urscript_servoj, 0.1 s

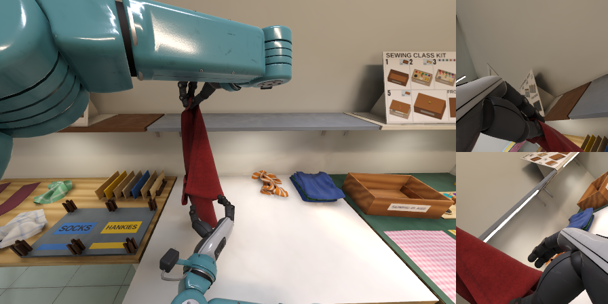R joints 43 -3 -78 108 121 103 -24, 474 56 1045, 91 42 1, 42 -91 0, 62, tips 15 8 124, 21 85 125, 4 86 125. L joints 142 -8 -115 64 68 -115 100, 572 97 1302, 36 53 -77, -43 -63 -64, 0, tips 16 -41 125, 22 -53 126, 4 -46 125. Torso joints 283. Base. Head 0 28. Camera 169 0 1367, 89 0 -46, 0 -100 0
servoj([0.7547, -0.0514, -1.3646, 1.8801, 2.1095, 1.8013, -0.4177]) # right
rq_move(91) # right
set_thumb([0.015, 0.008, 0.124]) # right
set_index([0.021, 0.085, 0.125]) # right
set_middle([0.004, 0.086, 0.125]) # right
servoj([2.4776, -0.1460, -1.9984, 1.1173, 1.1809, -2.0129, 1.7421]) # left
rq_move(255) # left
set_thumb([0.016, -0.041, 0.125]) # left
set_index([0.022, -0.053, 0.126]) # left
set_middle([0.004, -0.046, 0.125]) # left
set_torso([0.283])
set_base([0.000, 0.000, 0.0000])
set_head([-0.0007, 0.4803])

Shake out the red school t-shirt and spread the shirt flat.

servoj([0.8357, -0.1998, -1.3815, 1.6520, 2.1333, 1.9087, -0.3606]) # right
rq_move(90) # right
servoj([2.4785, -0.1467, -1.9979, 1.1164, 1.1808, -2.0129, 1.7415]) # left
set_thumb([0.019, -0.074, 0.109]) # left
set_index([0.019, -0.030, 0.115]) # left
set_middle([0.005, -0.036, 0.119]) # left
